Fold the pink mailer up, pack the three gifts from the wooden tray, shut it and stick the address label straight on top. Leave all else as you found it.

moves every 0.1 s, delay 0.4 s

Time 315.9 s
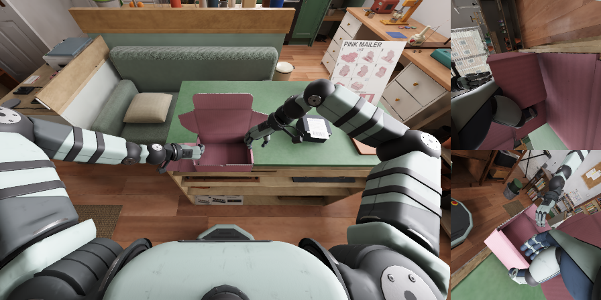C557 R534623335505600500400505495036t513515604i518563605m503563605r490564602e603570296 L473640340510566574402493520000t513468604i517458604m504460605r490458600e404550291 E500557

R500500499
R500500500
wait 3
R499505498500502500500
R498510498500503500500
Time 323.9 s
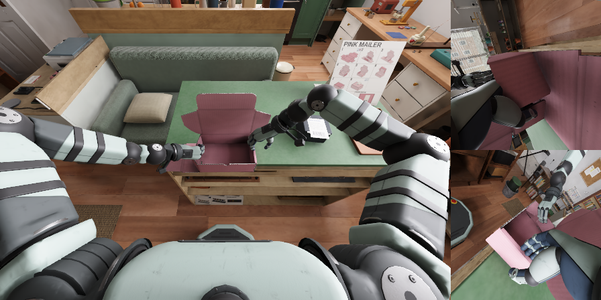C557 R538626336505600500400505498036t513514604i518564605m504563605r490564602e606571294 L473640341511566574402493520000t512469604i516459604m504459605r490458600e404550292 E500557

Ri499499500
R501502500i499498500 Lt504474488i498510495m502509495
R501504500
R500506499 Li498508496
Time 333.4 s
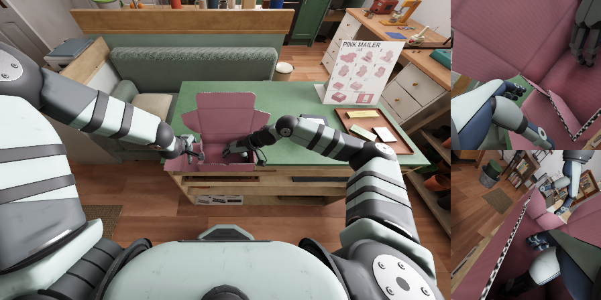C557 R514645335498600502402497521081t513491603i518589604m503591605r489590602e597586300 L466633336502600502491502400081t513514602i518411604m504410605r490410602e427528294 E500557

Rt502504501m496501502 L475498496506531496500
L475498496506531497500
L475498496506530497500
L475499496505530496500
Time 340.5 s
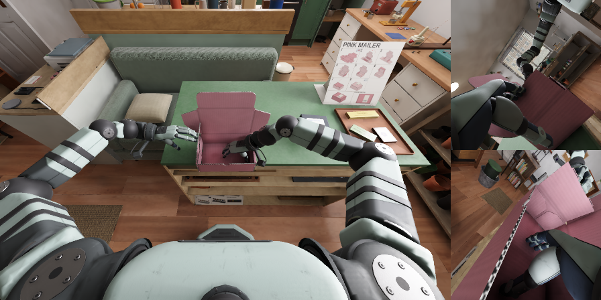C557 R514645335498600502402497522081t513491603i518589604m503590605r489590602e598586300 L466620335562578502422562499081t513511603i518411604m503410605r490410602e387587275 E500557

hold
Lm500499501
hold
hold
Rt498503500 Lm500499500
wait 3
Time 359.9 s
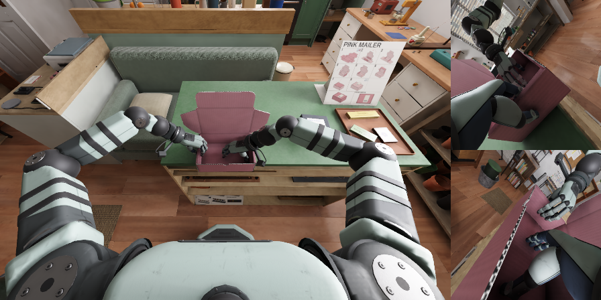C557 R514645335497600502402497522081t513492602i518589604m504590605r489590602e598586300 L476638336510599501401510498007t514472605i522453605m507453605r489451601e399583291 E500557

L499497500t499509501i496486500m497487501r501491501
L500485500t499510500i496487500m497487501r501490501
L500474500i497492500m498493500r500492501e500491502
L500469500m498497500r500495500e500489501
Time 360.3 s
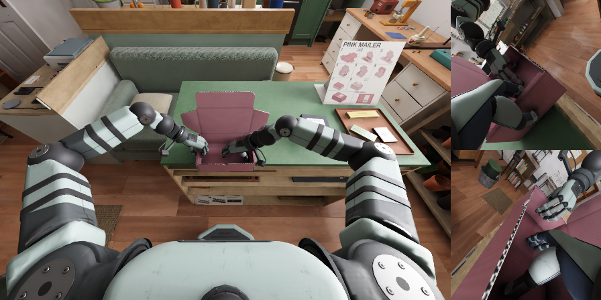C557 R514645335497600502402497522081t513492602i518589604m503590605r489590602e597586300 L476638335500600501400500499012t514474604i523450605m508450604r489448601e402580294 E500557

L497471500500500501500i499500500m498500500e500488501
L489478500500500504500e498484500
L484486499499500505500m499500500e497485498
L489493499e497489498
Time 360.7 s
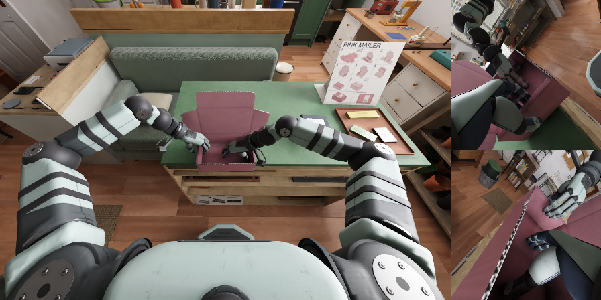C557 R514646335498600502402497521081t513492602i518589604m503590605r489590602e597586300 L476631335501600501400501499035t513484604i519436605m505436605r489437602e402578294 E500557

hold
Rt501502501
hold
Rm499493503
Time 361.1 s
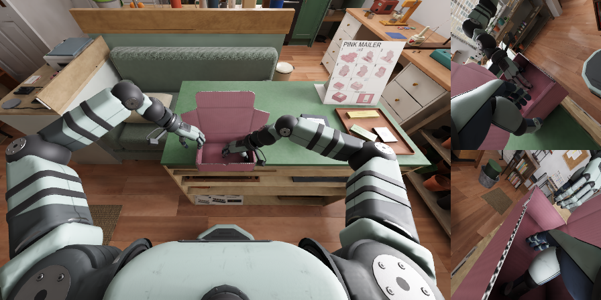C557 R514645335498600502402497521081t513492602i518589604m503590605r489590602e597586300 L471622335496600500400496498036t513485604i518437605m503436605r489436602e401572294 E500557

hold
hold
hold
Rt502502500
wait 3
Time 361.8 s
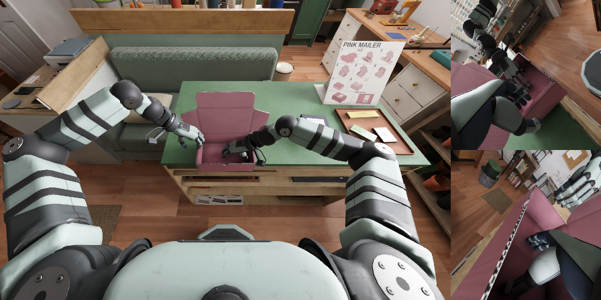C557 R514645335497600502402497522081t513492602i518589604m504590605r489590602e597586300 L471623334496600500400496499036t513485604i518437605m503436605r489436602e401571294 E500557

hold
hold
hold
Rm498492502
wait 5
Rm498492502
hold
hold
L501500500
hold
hold
hold
hold
Rt502502500
hold
hold
hold
hold
Rt503502501
Rm498491503 L500501501
L499503501
L499505501
L499506502
L499506502
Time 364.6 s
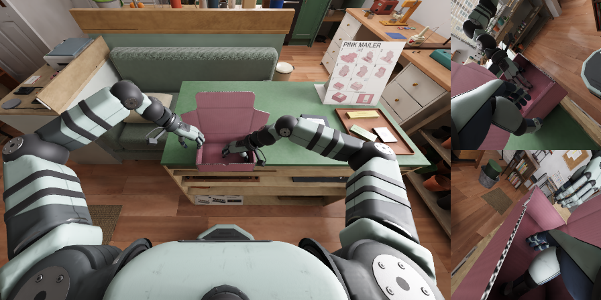C557 R514645335497600502402497521081t513491602i518589604m503590605r489590602e597586300 L471622334496600500400496499036t513485604i518437605m503436605r489436602e401571294 E500557

L500506501
Rm498492502 L500506500
L500506500
L500506500
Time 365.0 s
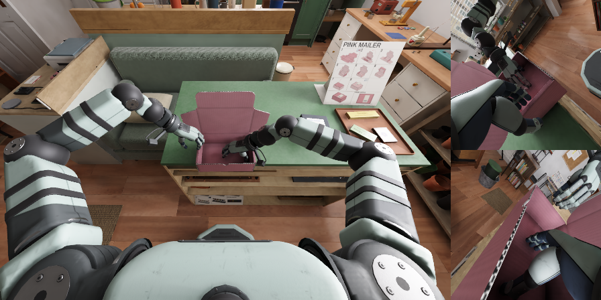C557 R514645335497600502402497521081t513492602i518589604m503590605r489590602e597586300 L470624335496600500400496498036t513485604i518437605m503436605r489436602e401572294 E500557

L500508500500500501500
L499510500m500499501
L499512500
L498513500i499498501m500497502
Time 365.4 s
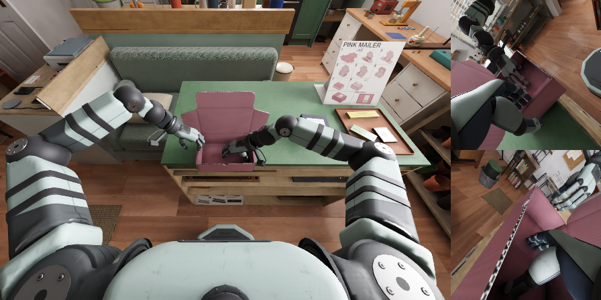C557 R514645335498600502402497521081t513492602i518589604m503590605r489590602e597586300 L471626335496600500400496499036t513485604i518437605m503437605r489436602e401572294 E500557

Rm499491502
Li499496502m500495503
hold
Lm500494503
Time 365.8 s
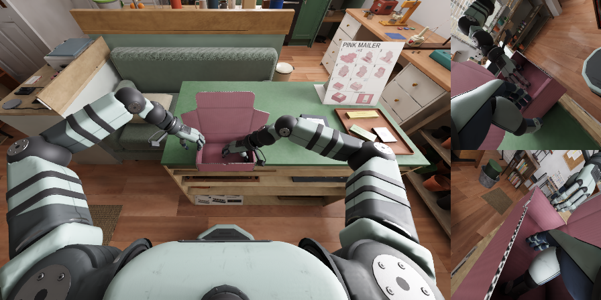C557 R514645335498600502402497521081t513492602i518589604m503590605r489590602e597586301 L471627336497600502400497499034t513485604i518438604m504439604r489436602e400573294 E500557

Rm500491502 Li499495501m500494503
hold
Lm500494503
Li499495501m500493504
Li499494501
hold
Li500495500m499492504
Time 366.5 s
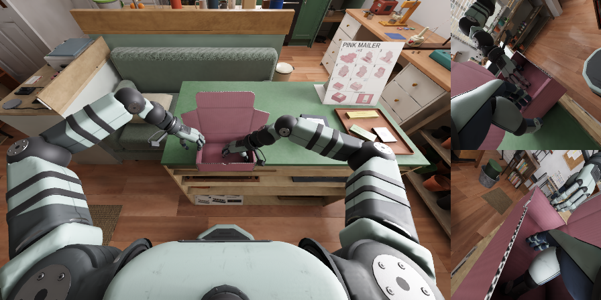C557 R514645336498600502402497521081t513492602i518589604m503590605r489590602e597586301 L471627336498600502400498499035t513485604i518438605m503438604r489436602e400573294 E500557

Li501500499
Li501503499m499490504
Li500504499
Lm499489504
hold
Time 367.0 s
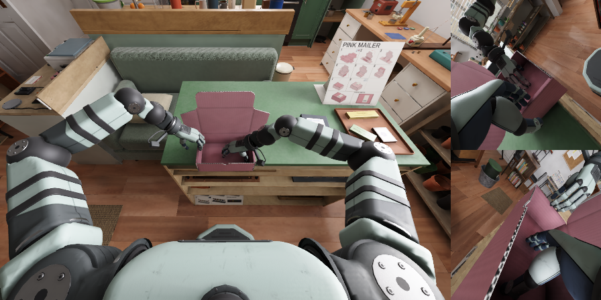C557 R514645336498600502402498522081t513492602i518589604m503590605r489590602e597586301 L471627336497600502400497499037t513485604i517432606m504439604r489436602e400573294 E500557

R504511498498500497500 L495508499m499488504
R502500501500497496500 L486490495498497502500
R499491504503494496500m500490503 L476474492499494502500m499489504
R495489508507491496500t500499501 L474472494500488500500m499497501
R491490509510488497500t498497500m500499500 L475481495500483500500m500507498
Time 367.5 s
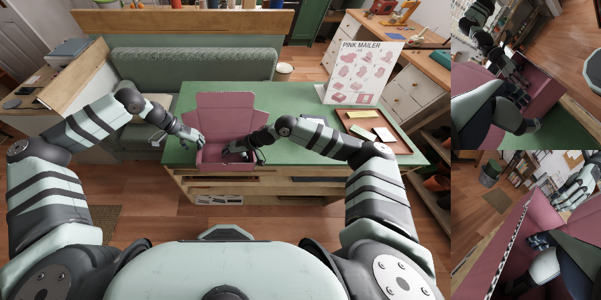C557 R514645336498600502402498522081t513492602i518589604m503590605r489590602e597586301 L471627336497600502400497499035t513485604i517436605m504438604r489436602e400573294 E500557

R490495511511486497500t497497500m500507498 L477491499500480499500m501509497
R490497513512486497500t498498500m500508498e486498508 L478495502501480499500
R490499514512486498500 L479497503500480499500
R490498514511486498500m500503499 L479496502500479499500
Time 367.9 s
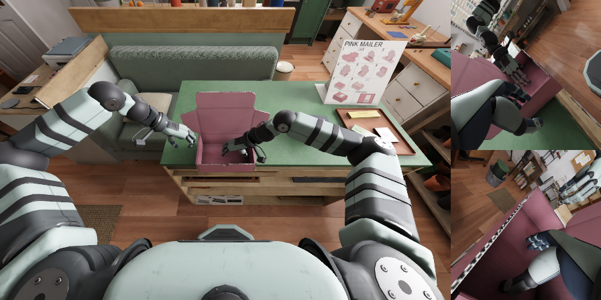C557 R513642337502600509401501511080t515492603i518589604m503581608r489590602e595582300 L462618332496600500401497487041t513485604i517436605m502427608r489436602e394569286 E500557

R491498514511486498500 L479495502501479499500m500501500
R492498515511487498500 L478496501501480499500
R495499520507492499500 L478496502501480499500
R498499526504497500500 L481496502501482499500
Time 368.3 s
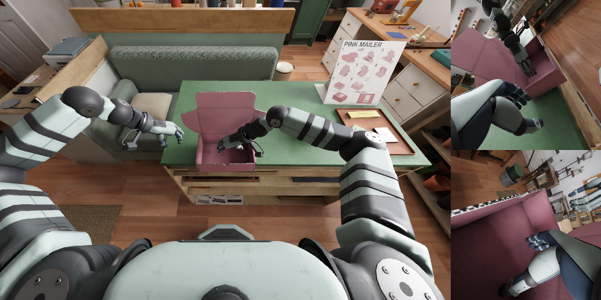C557 R508641343502597525400504491081t513490603i518589604m503588606r489590602e590581304 L453616333498600499409498458037t513485604i517436605m503436605r489436602e388569277 E500557

R500500527501500500500 L489498501501489499500
R502500527 L497499500
R502499527500502500500e481499506
R501499524e481501504
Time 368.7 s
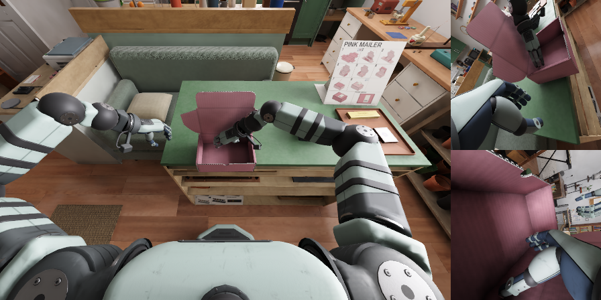C557 R505640352499593537403508477081t513490603i518589604m503589605r489590602e585578307 L443614335500600500425500434036t513485604i517436605m503436605r489436602e383569269 E500557

R501499513
R501499504
R501500499
hold
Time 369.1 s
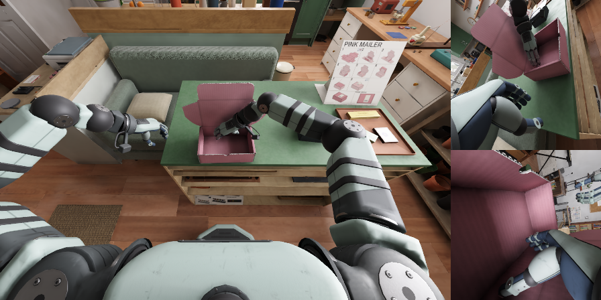C557 R505640363500593537403508479081t513490603i518589604m503589605r490590602e578576309 L441614335501600501429501429036t513485604i517436605m503436605r489436602e382569266 E500557

hold
hold
R501500498 L501499498
R502500498
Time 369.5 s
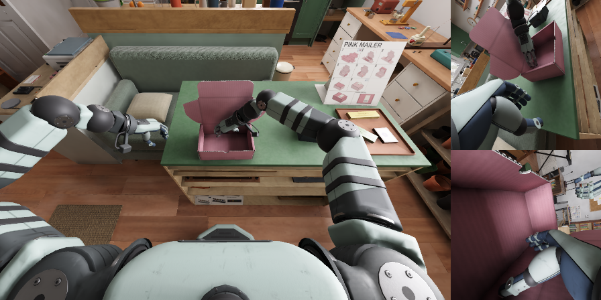C557 R505641366500593537403509479081t513490603i518589604m503589605r490590602e575577310 L442614335501600501429501429036t513485604i517436605m503436605r489436602e382569266 E500557

hold
hold
hold
hold
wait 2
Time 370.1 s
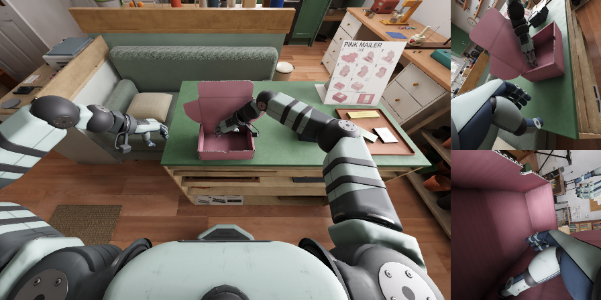C557 R506641366500593537403509479081t513490603i518589604m503589605r490590602e575577310 L442614335501600501429501429036t513485604i517436605m503436605r489436602e382569266 E500557

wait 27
R503485481t499508501i500492501m500497500r500497500 L490495486500498500500
R506469464m500495500r500495500 L479490475500496500500
R512457459m500495500 L474486468500496500500
R518456465500502500500m500495500r500495500 L474486467500496500500
R529466474499509502500m500496500r500496500e536491483 L474488470500496500500
R539478481498517504500e541499476 L475489473499496500500
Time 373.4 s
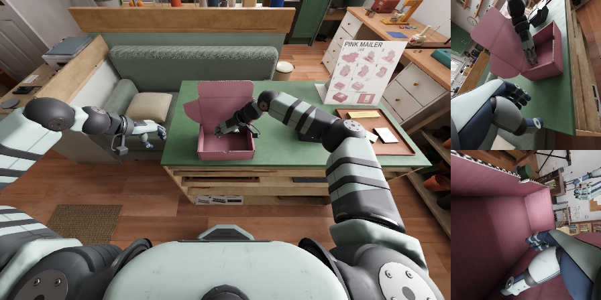C558 R506637360500593537403508479081t513493604i518585605m503588605r490588602e578576308 L439613331501600500431501428036t513485604i517436605m503436605r489436602e381569263 E500557

R550491485498524505500e546506469 L485493483
R555497488498528505500 L496497493
R557500489498530506500
R556501489498530506500 L501500499
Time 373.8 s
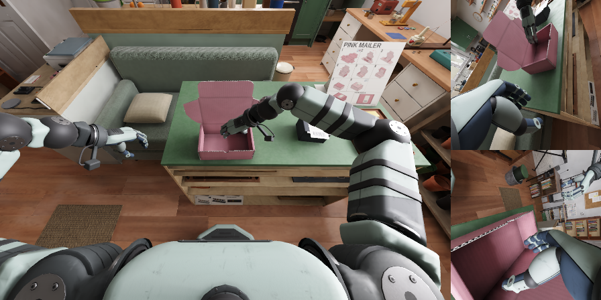C557 R515622349501593537401507487071t512498604i518581605m503582605r490582602e593570304 L427608319501600501435501424036t513485604i517436605m503436605r489436602e378569248 E500557

R556500488498530506500
R556500488498530506500e529504455
R556501489498530506500
R556501489498530505500
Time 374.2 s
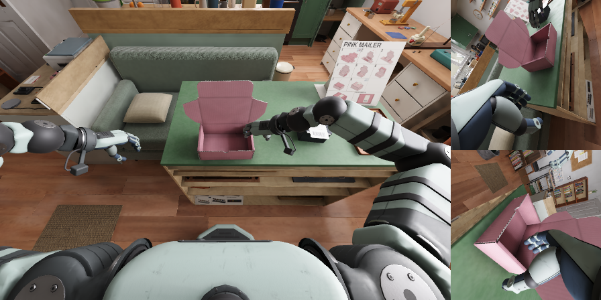C557 R538620344508594533404499528071t512498604i518581605m503582605r490582602e611572289 L424607316501600500436501423036t513485604i517436605m503436605r489436602e376569242 E500557

R556500490498530505500
R556500489498530506500
R556500489498530506500
R557500489498530506500
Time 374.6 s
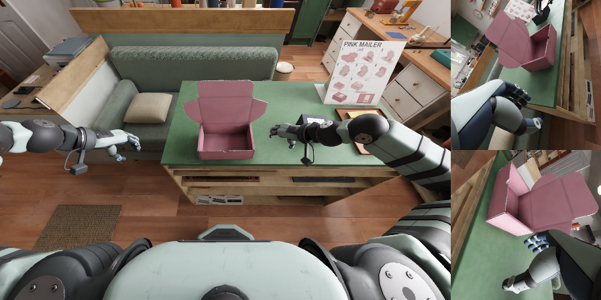C557 R561620339513596526425492566071t512498604i518581605m503582605r490582602e624572270 L424607317501600500436501423036t513485604i517436605m503436605r489436602e376569243 E500557

R557501489498530506500
R557501489498530505500
R556501490498531505500
R556501493498531505500
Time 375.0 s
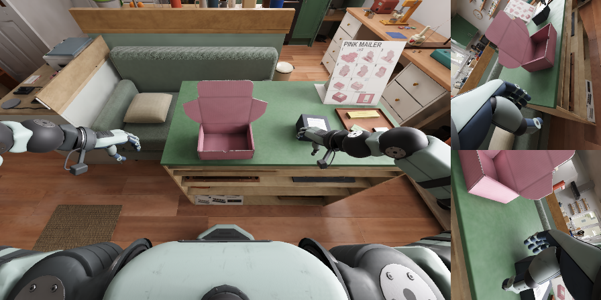C557 R585620335514598517461490591071t512498604i518581605m503582605r490582602e629571253 L424607317501600500436500423036t513485604i517436605m503436605r489436602e376569243 E500557

R554503507498529505500
R551505523499527505500
R544507540499523504500
R539508550499520503500
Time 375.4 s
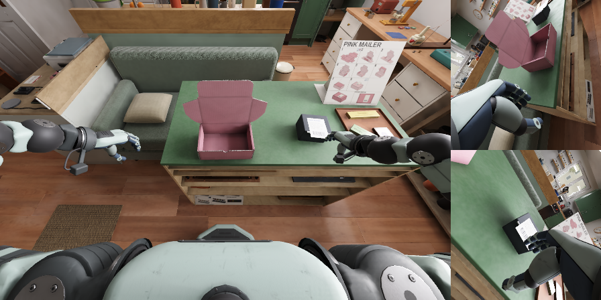C557 R608621331511599508505491599071t512498604i518581605m503581605r490582602e631571242 L424607317501600500436500423036t513485604i517436605m503436605r489436602e376569243 E500557

R534508554499519503500e486505558
R532507552499518503500e480506560
R526508543499515502500
R522504536500512501500
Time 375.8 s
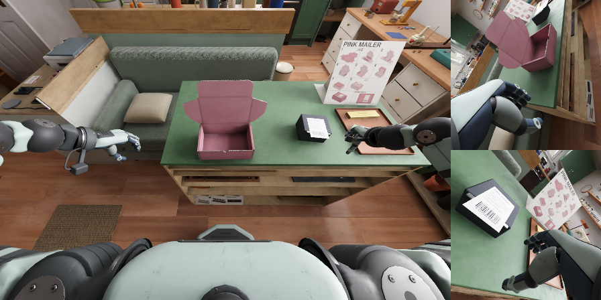C557 R629624342506600503541495591071t512498604i518581605m503581605r490582602e630571250 L424607317501600500436500423036t513485604i517436605m503436605r489436602e376569243 E500557

R519504532500510501500
R515502526501508501500
R507501514
R501499504500501499500
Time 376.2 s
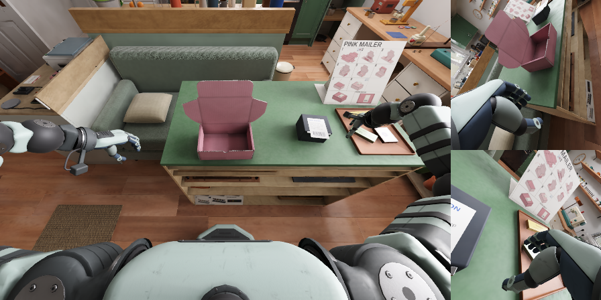C557 R642627361501600500562499578071t512498604i518581605m503581605r490582602e622573273 L424607316500600500436500423036t513485604i517436605m503436605r489436602e376569242 E500557

hold
hold
hold
hold
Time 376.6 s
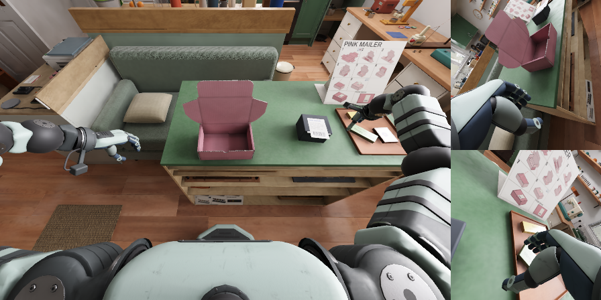C557 R647629369500600500569500572071t512498604i518581605m503581605r490582602e614572286 L424607316501600500436500423036t513485604i517436605m503436605r489436602e376569242 E500557

hold
R499499500 L499500499
L498499499
hold
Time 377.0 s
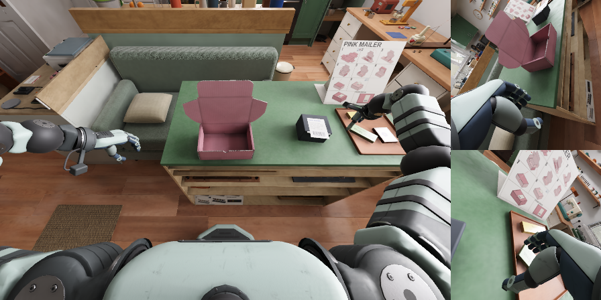C557 R647628370500600500569500572071t512498604i518581605m503581605r490582602e613572287 L424607316501600500436500423036t513485604i517436605m503436605r489436602e376569242 E500557

R499499499
hold
hold
L500500499 B500492500
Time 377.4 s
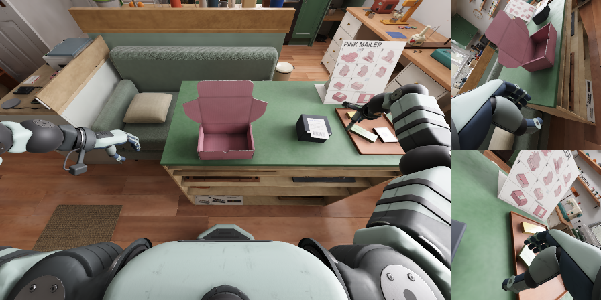C557 R647629370500600500569500572071t512498604i518581605m503581605r490582602e613572287 L424607316501600500436500423036t513485604i517436605m503436605r489436602e376569242 E500557

B501477500
L503499499 B502462500
B502454500
B501453499
B501460499
B501475500
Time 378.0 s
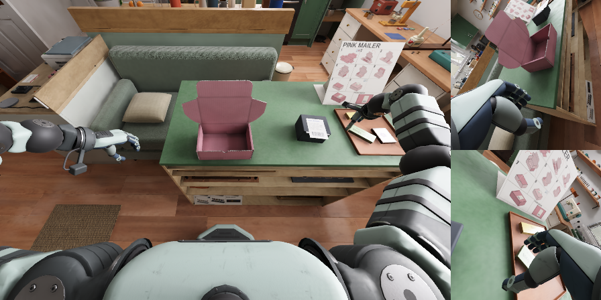C557 R647627370501600500569499572071t512498604i518581605m503581605r490582602e616572287 L425607317501600500436501423036t513485604i517436605m503436605r489436602e379569243 E500557

hold
hold
hold
hold
